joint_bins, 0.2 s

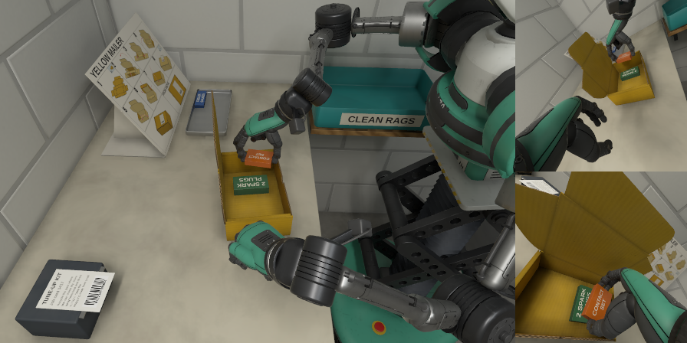R joints 89 24 -89 106 45 -90 89, 509 5 121, -1 -2 -100, 99 -13 0, 59, tips 15 10 124, 24 84 125, 7 84 125, -10 43 56, -22 42 51. L joints 26 31 14 104 68 -98 -42, 493 307 142, 8 -12 -99, -61 78 -14, 32, tips 15 -23 125, 24 -70 126, 6 -70 125, -10 -40 66, -21 -39 60. Torso joints 228. Base. Camera 493 626 670, 2 -72 -69, -100 -4 2

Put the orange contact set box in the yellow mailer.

131 105 124 112 129 142 115 118 128 128 128 128 128 128 128 128 128 128 128 128 128 128 128 128 128 128 128 128 128 128 84 128 128 128 128 128 128 128 128 128 128 128 128 128 128 128 128 128 128 128
